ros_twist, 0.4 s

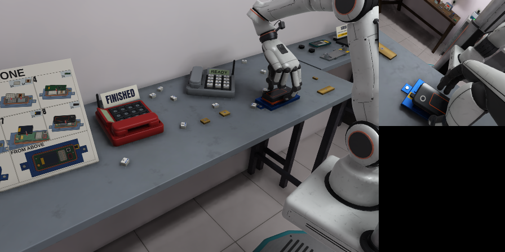R 459 -206 45, 1 -1 -100, -99 15 -1, 66, tips 21 22 176, 34 110 178, 9 110 177, -14 58 90, -30 55 80. Base. Camera -55 822 616, 57 -59 -56, -71 -71 2

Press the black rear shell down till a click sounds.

twist: {linear: {x: 0.001, y: 0.002, z: -0.001}, angular: {x: 0.00, y: 0.00, z: 0.00}}
gripper: {position: 0.062}
thumb: {thumb_x: -0.001, thumb_y: 0.010, thumb_z: 0.000}
index: {index_x: 0.000, index_y: -0.008, index_z: 0.000}
middle: {middle_x: 0.000, middle_y: -0.005, middle_z: 0.000}
ring: {ring_x: 0.001, ring_y: -0.007, ring_z: 0.006}
little: {little_x: 0.000, little_y: 0.003, little_z: 0.007}
cmd_vel: {linear: {x: 0.000, y: 0.000}, angular: {z: 0.000}}
